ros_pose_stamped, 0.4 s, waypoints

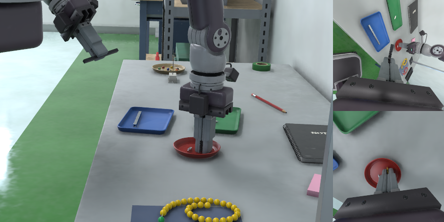R 435 -291 817, 1 0 -100, 23 -97 0, 5. L 416 -3 965, 10 -71 -70, -10 -71 70, 6. Camera -375 -872 1201, 73 61 -30, 65 -76 3
right_pose: {position: {x: 0.4351, y: -0.2905, z: 0.8169}, orientation: {x: 0.993, y: 0.114, z: 0.005, w: 0.001}}
right_gripper: {position: 0.0050}
left_pose: {position: {x: 0.4157, y: -0.0029, z: 0.9647}, orientation: {x: 0.921, y: -0.027, z: 0.065, w: 0.382}}
left_gripper: {position: 0.0060}

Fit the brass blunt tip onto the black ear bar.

right_pose: {position: {x: 0.4387, y: -0.2801, z: 0.8532}, orientation: {x: 0.983, y: 0.183, z: 0.009, w: -0.015}}
right_gripper: {position: 0.0000}
left_pose: {position: {x: 0.4156, y: -0.0027, z: 0.9649}, orientation: {x: 0.921, y: -0.027, z: 0.065, w: 0.383}}
left_gripper: {position: 0.0001}
